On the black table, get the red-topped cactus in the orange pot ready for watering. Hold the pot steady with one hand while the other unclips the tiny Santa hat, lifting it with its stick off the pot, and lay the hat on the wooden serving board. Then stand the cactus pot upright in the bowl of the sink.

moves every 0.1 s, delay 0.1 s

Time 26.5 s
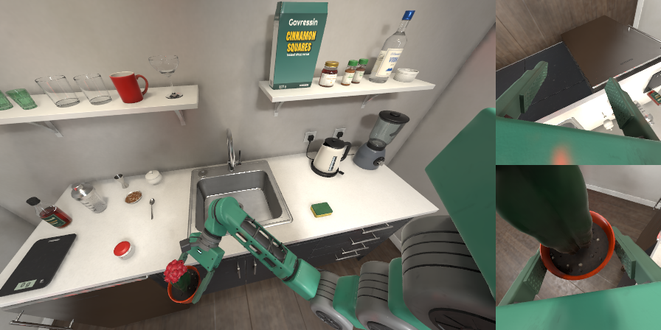C541 R454649287451557434420501560087e557641275 L426665217468590529413459529090e527629155 E432542

R512508566500513500500
R512509566500514500500
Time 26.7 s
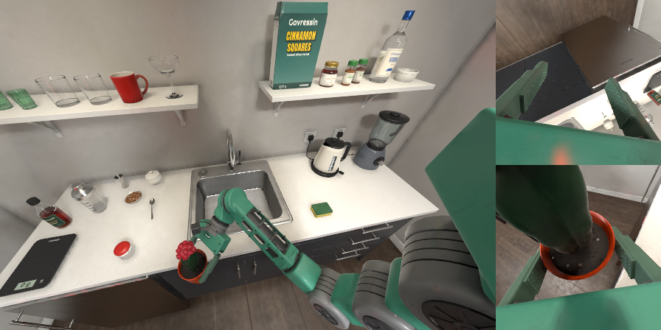C541 R457651303444557440427501569087e557640277 L426665217468590529413459529090e527629155 E432542

R511509565500515500500
R511510565501515501500
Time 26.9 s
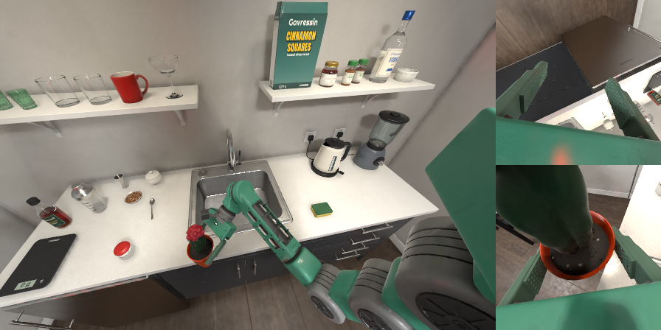C541 R459653313440557444433501574087e557640280 L426665217468590529413459529090e527629155 E432542

R512512566501516500500
R512515566500516500500
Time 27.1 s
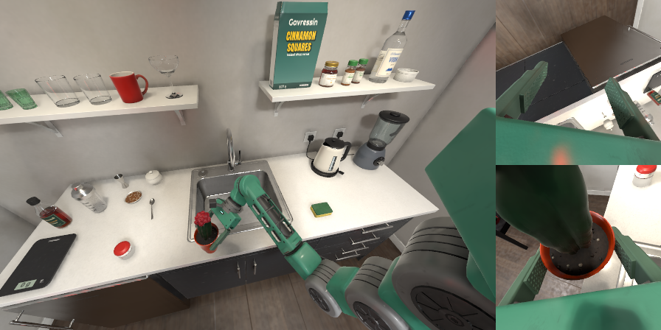C541 R461655326434557451441500580087e557639283 L426665217468590529413459529090e527629155 E432542

R512517565500516500500
R512520563501515500500
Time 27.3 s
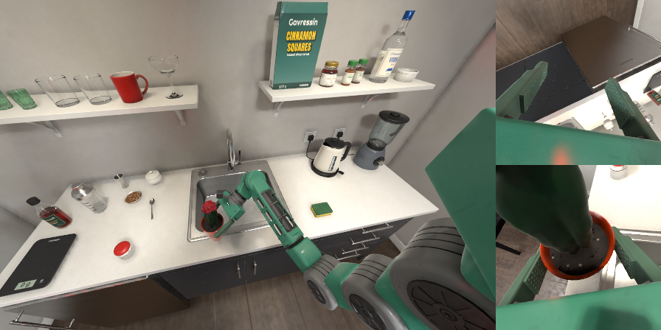C541 R464659339429557458450501587087e556638287 L426665217468590529413459529090e527629155 E432542

R513524562501515500500
R513529560500514500500
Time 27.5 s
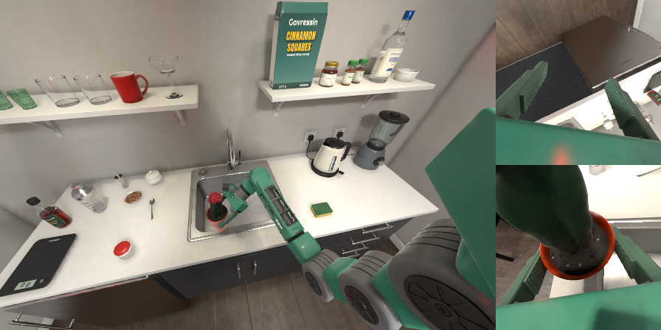C541 R466663352425557466459500591087e556637291 L426665217468590529413459529090e527629155 E432542

R513533556500513500500
R513540550501510500500
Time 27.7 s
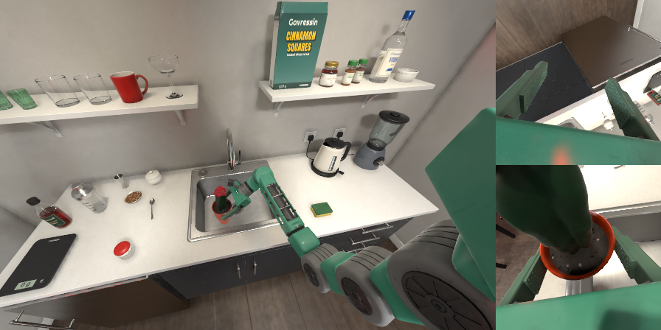C541 R469669364422557473467501595087e556636296 L426665217468590529413459529090e527629155 E432542

R512545544501507500500
R510544533
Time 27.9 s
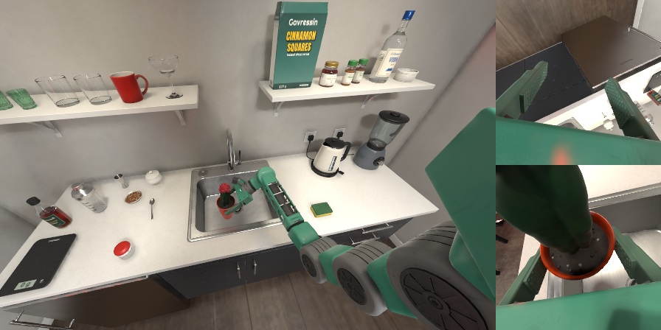C541 R472678373421557478473500596087e555634301 L426665217468590529413459529090e527629155 E432542

R507540524
R505532515
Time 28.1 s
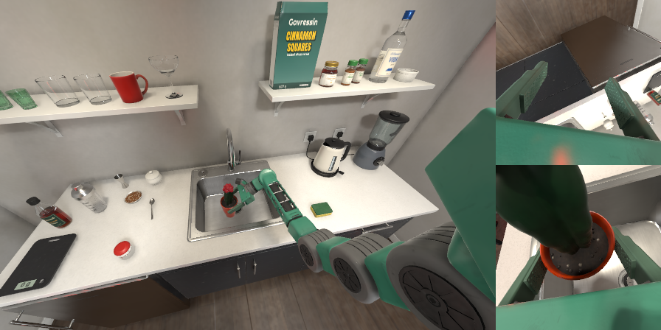C541 R474687380420557479475500597087e554630307 L426665217468590529413459529090e527629155 E432542

R503523509
R501511504
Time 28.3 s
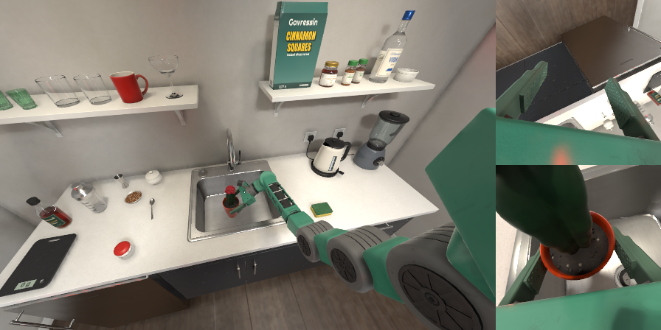C541 R475693382420557479475500597087e554628310 L426665217468590529413459529090e527629155 E432542

R500504502
hold
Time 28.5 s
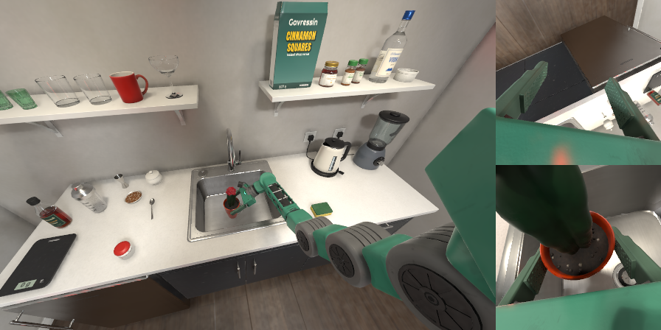C541 R475695383420557480475500597087e553628311 L426665217468590529413459529090e527629155 E432542

hold
hold
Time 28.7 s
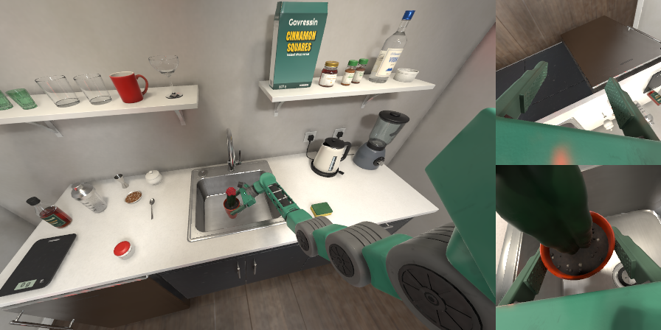C541 R475695383421557480475500597087e553628311 L426665217468590529413459529090e527629155 E432542

hold
hold
R499498501
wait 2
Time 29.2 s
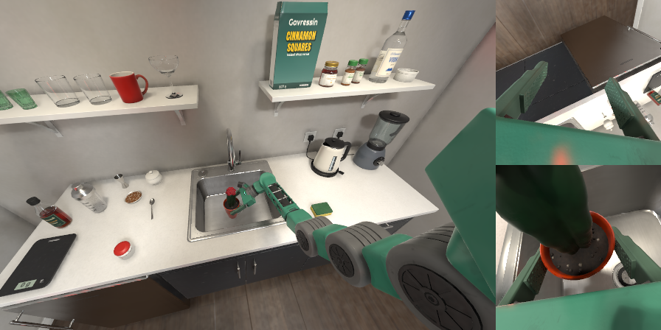C541 R475695383421557480475500597087e553628311 L426665217468590529413459529090e527629155 E432542

R500499500
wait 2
R500503501e501506498 L500505500e500505500
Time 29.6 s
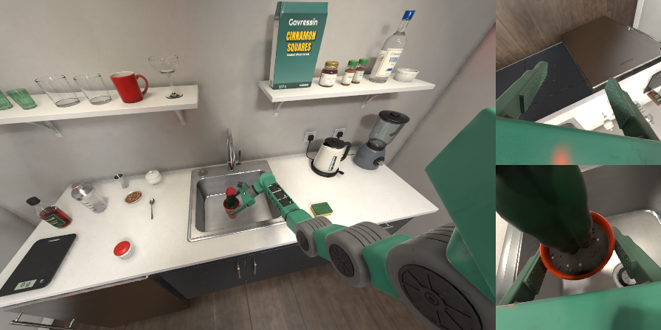C541 R475695383421557480475500597087e553628311 L426664217468590529413459529090e527629155 E432542

R500511501e501514498 L500513500e500513500
R500521500e501522499 L500522500e500521500
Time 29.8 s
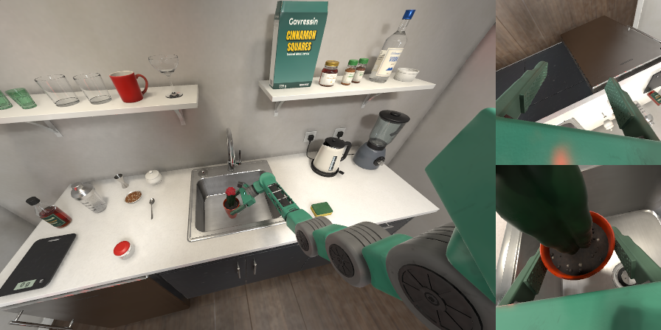C541 R475695383421557480475500597087e553628311 L426665217468590529413459529090e527629155 E432542

R500526500e500524500 L500526500e500524500
R500527501e500524501 L500529501e501526500
